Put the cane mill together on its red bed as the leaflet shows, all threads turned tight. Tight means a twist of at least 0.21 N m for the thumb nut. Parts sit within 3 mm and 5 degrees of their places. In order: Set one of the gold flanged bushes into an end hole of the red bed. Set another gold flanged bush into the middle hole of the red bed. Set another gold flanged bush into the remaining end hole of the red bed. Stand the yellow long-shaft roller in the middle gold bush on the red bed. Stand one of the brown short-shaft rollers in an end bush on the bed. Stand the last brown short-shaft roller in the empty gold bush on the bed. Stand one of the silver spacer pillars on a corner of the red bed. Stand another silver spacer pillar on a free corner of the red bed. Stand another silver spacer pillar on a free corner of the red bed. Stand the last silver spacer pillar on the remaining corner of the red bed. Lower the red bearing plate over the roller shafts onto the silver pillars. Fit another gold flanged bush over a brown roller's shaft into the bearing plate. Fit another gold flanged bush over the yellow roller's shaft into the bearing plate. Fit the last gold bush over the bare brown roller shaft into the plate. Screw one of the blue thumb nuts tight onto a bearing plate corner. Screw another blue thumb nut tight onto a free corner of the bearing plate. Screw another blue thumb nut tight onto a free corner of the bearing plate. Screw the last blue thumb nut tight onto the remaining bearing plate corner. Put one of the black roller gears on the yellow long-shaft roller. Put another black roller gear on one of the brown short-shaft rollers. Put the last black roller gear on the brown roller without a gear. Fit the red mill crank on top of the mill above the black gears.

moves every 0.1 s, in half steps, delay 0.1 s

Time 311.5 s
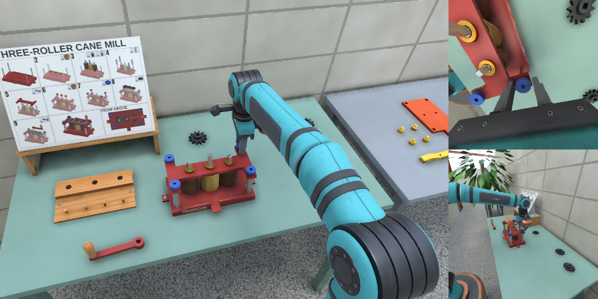C546 R518686435500600500474500596037

R501498498500352500500
R499498497500352500500
R500498497500352500500
R501496497500352500500
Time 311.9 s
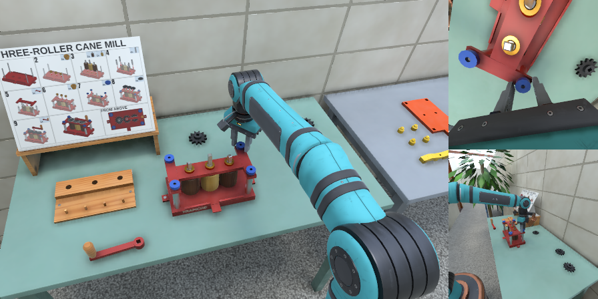C546 R518686435500600500411500545037

R501496497501352502500
R500496498500352502500
R500498498500352502500
R499498498500352500500
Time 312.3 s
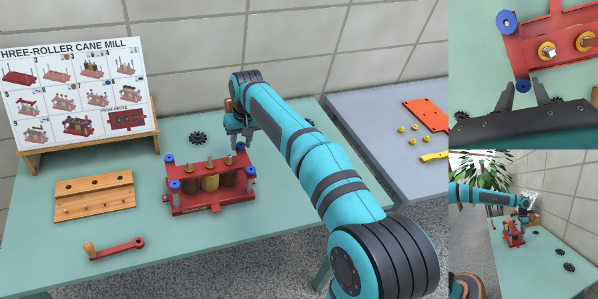C546 R518686435500600500407500464037

R499498497500352500500
R500498497500352500500
R500498497500352500500
R501498497500352500500
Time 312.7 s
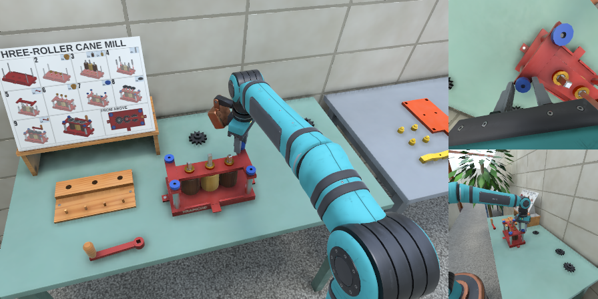C546 R518686434500600500464500407037

R501496498500352500500
R500496498500352500500
R500496498500352500500
R499498497500352500500
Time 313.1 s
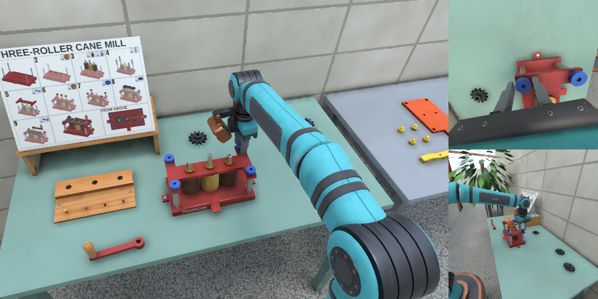C546 R518686434500600500555500416037

R499498497500352500500
R500498497500356500500
R501498497500374500500
R501498497500406500463
